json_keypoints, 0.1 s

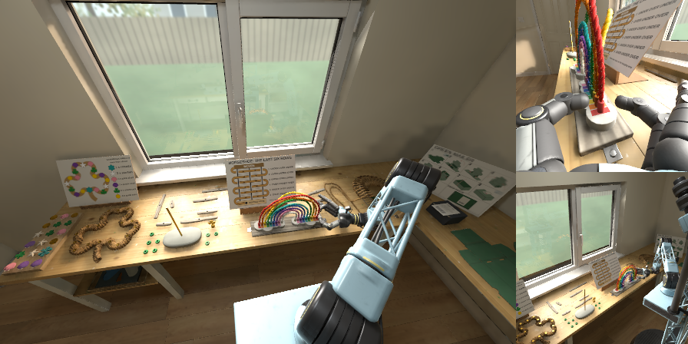R 553 -272 66, 39 92 -7, 92 -39 0, 41, tips 0 -33 158, 30 124 157, 0 31 160, -30 123 159. Base. Camera 24 187 904, 75 -14 -65, -19 -98 0
{"arm": {"points": [506.9, -382.3, 74.5, 525.1, -260.2, 66.5, 581.2, -283.7, 66.3], "thumb": [0.0, -32.8, 157.7], "index": [30.3, 124.0, 157.3], "middle": [0.0, 31.3, 159.9], "ring": [-30.3, 122.8, 158.8]}, "base": [0.0, 0.0, 0.000]}

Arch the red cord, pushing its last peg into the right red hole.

{"arm": {"points": [502.2, -395.2, 84.9, 520.9, -273.3, 77.0, 576.0, -296.3, 76.8], "thumb": [0.0, -32.6, 158.1], "index": [30.3, 124.2, 157.1], "middle": [0.0, 31.1, 160.1], "ring": [-30.3, 124.8, 157.2]}, "base": [-0.1, 0.0, 0.000]}
